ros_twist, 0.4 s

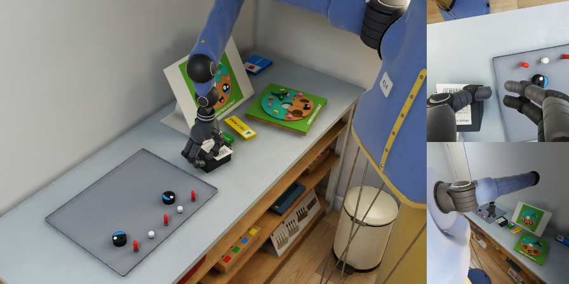R 576 -366 110, 4 3 -100, 90 44 5, 21, tips 0 -22 158, 15 21 160, -15 21 160. Camera 851 950 1276, -18 -76 -63, -98 22 1

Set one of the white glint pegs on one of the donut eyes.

twist: {linear: {x: 0.189, y: 0.194, z: -0.032}, angular: {x: 0.01, y: -0.02, z: 0.82}}
gripper: {position: 0.021}
thumb: {thumb_x: 0.000, thumb_y: 0.000, thumb_z: 0.000}
index: {index_x: 0.000, index_y: 0.000, index_z: 0.000}
middle: {middle_x: 0.000, middle_y: 0.000, middle_z: 0.000}
